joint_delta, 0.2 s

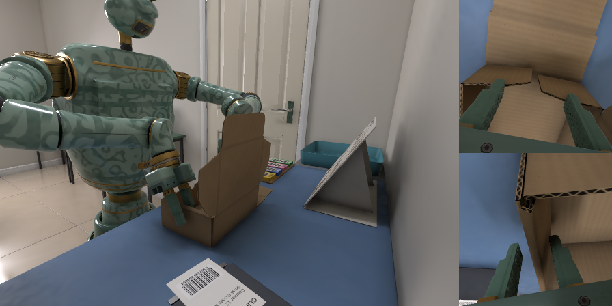R joints 83 37 -97 119 70 -98 109, 496 -135 58, 49 -3 -87, -14 98 -12, 33. L joints 86 29 -87 103 110 -107 19, 478 101 83, 2 0 -100, 100 3 2, 69. Torso joints 264. Base. Camera 841 -467 328, -55 80 -24, 82 57 2

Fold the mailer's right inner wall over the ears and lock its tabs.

R539501524467639515399499 L488498498492490506493501 B500500500
